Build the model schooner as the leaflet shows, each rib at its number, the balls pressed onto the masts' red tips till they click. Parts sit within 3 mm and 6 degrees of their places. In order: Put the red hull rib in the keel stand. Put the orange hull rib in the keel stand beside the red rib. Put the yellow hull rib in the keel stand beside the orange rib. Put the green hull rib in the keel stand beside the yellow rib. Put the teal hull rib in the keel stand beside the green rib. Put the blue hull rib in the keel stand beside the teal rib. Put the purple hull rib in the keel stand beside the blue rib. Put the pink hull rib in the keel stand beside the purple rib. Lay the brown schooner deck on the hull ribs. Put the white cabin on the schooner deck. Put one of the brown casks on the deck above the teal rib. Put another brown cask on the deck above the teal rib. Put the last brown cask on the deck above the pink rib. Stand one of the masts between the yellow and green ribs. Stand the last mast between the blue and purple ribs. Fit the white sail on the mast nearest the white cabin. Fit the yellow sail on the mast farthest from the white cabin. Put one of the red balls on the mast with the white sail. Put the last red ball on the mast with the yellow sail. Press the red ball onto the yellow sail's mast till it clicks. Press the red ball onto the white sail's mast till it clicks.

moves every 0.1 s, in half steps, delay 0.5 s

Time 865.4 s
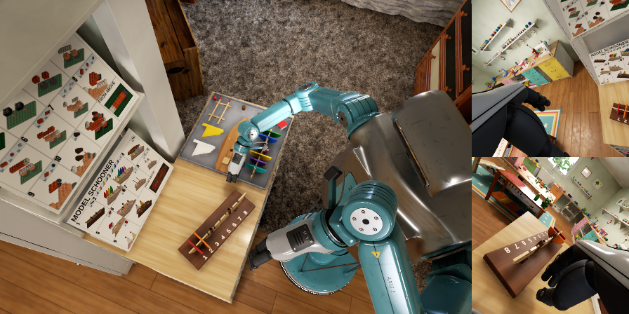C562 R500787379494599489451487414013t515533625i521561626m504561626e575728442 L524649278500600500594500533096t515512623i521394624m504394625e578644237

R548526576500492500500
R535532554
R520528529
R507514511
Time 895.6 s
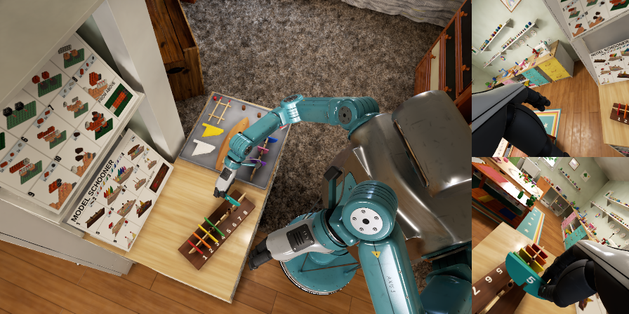C562 R488771351492599488440486421001t515538624i521554625m504554625e558733428 L524649278500600500594500533096t515512623i521394624m504394625e578644237

R500512500500500500500
hold
hold
R500504500502502497500
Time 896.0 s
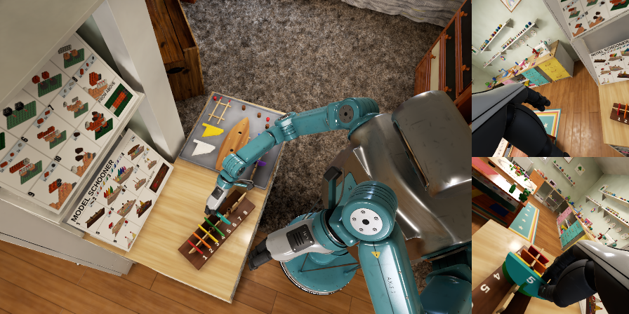C562 R481781339491599488435485425001t515538624i521554625m504554625e553739412 L524649278500600500594500533096t515512623i521394624m504394625e578644237

R499510502506504494500
R500520500505504496500
R500528500
R500528500
R500522500
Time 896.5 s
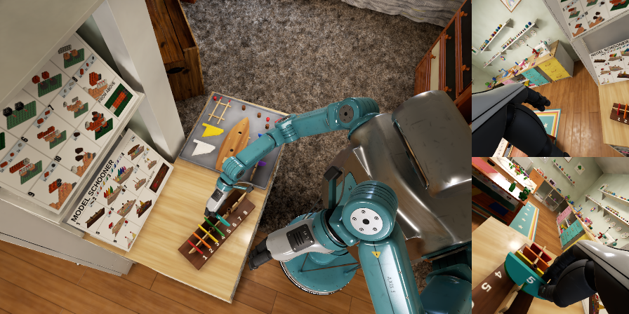C562 R480784338491599488435485426001t515538624i521554625m504554625e553740410 L524649278500600500594500533096t515512623i521394624m504394625e578644237

R500514500
hold
hold
hold
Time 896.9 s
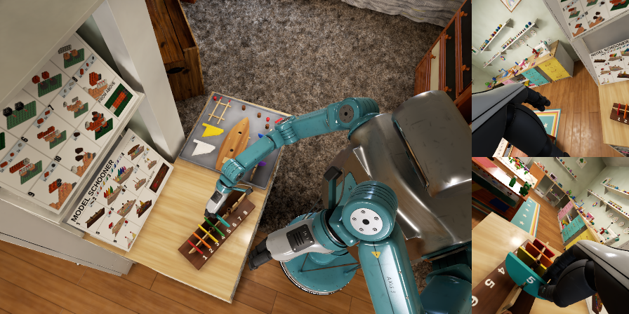C562 R480787339493599491433489427001t515538624i521554625m504554625e553741408 L524649278500600500594500533096t515512623i521394624m504394625e578644237

hold
hold
R500504500498500499500
R500508500
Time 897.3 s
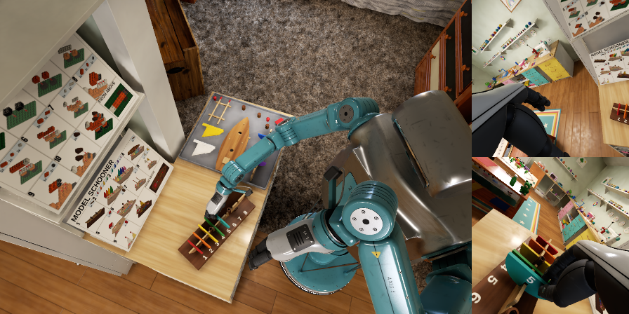C562 R480791339493599491433489427001t515538624i521554625m504554625e553742408 L524649278500600500594500533096t515512623i521394624m504394625e578644237

R500510500
R500510500
R500512500
R500516500
R500522500
R500524500
R500518500
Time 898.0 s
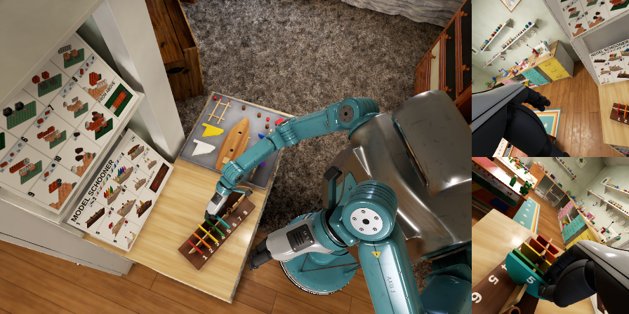C562 R480792339494599490433489427001t515538624i521554625m504554625e553742407 L524649278500600500594500533096t515512623i521394624m504394625e578644237

hold
hold
hold
Rt500507498i499496498m500498499
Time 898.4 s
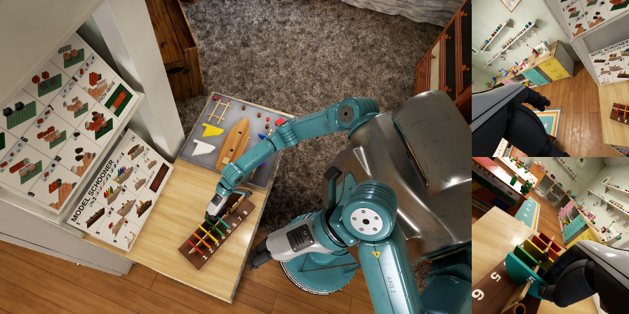C562 R480795339494599491433489427001t515538624i521554625m504554625e554742407 L524649278500600500594500533096t515512623i521394624m504394625e578644237

Rt499500500i500499500m500499500
Rt500499500i500501500m500501500
Rt500498500i500502500m500502500
Rt501498500i500502500m500503500
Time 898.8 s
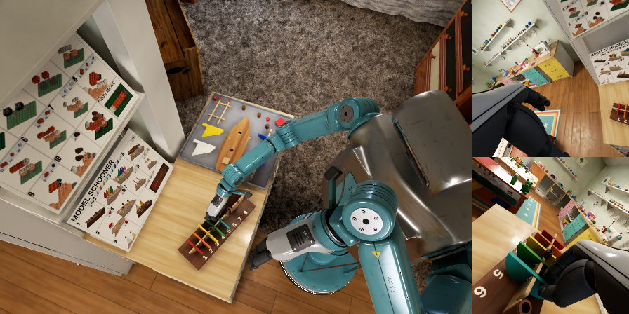C562 R480797339493599491433489427001t515538624i521554625m504554625e554743406 L524649278500600500594500533096t515512623i521394624m504394625e578644237

Rt500498500i500503500m500503500
Rt500497500i500504500m500504500
Rt500498500i500504500
hold
hold
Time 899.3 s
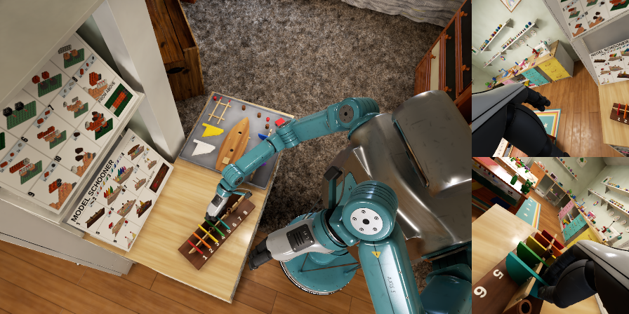C562 R480797339493599491433489427004t514536624i521555626m504555626e554743406 L524649278500600500594500533096t515512623i521394624m504394625e578644237

hold
hold
R500488500
R500468500
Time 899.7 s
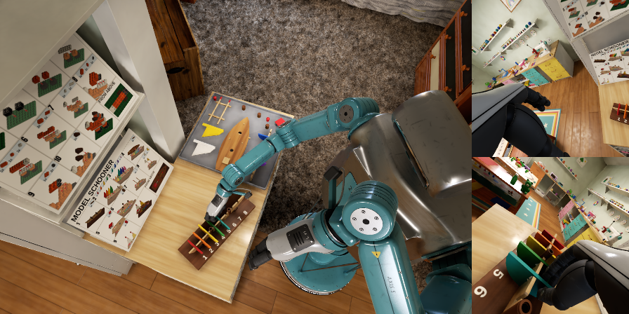C562 R480798339494599491433489427012t515533624i521559625m504560626e554743406 L524649278500600500594500533096t515512623i521394624m504394625e578644237

R500452519
R505446550500498500500
R507456581500496500500
R508472598500494500500
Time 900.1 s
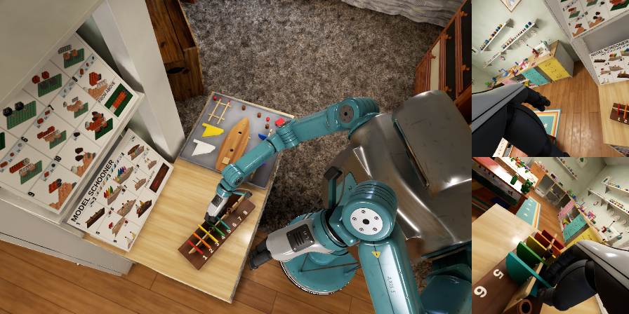C562 R480798339493599491433489427013t515533624i521561626m504561626e554743406 L524649278500600500594500533096t515512623i521394624m504394625e578644237

R509486604500492500500
R508494606500492500500
R510498607500490500500e527464563
R515500607498490499500
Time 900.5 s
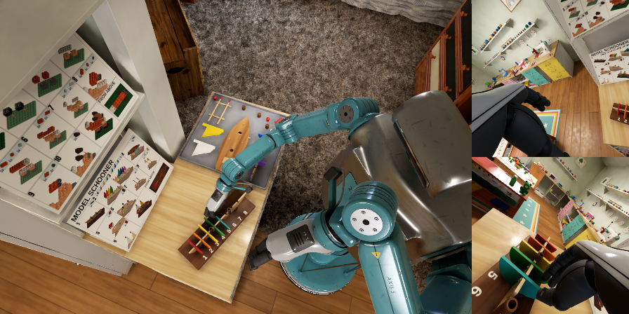C562 R481789343493599491433489427013t515533624i521561626m504561626e554740412 L524649278500600500594500533096t515512623i521394624m504394625e578644237

R520502606498490499500
R524502603500490500500
R532502601500490500500
R540502599500490500500
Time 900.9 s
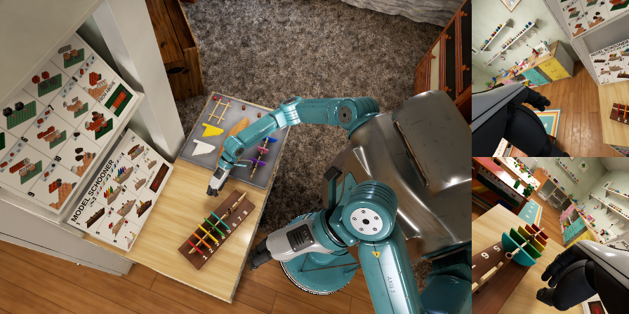C562 R482785365493599490437488423013t515533624i521561626m504561626e558733428 L524649278500600500594500533096t515512623i521394624m504394625e578644237

R550500596500490500500
R557500591500488500500
R563502585500488500500
R569502579500490500500
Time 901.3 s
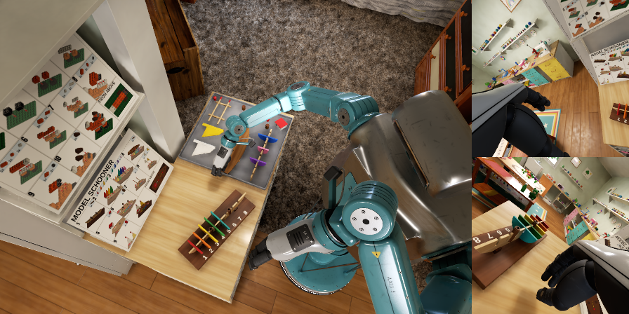C562 R486784387494599489443487419013t515533624i521561626m504561626e564725440 L524649278500600500594500533096t515512623i521394624m504394625e578644237

R575502576500490500500
R580502572500490500500
R582506569500490500500
R583510567498490499500
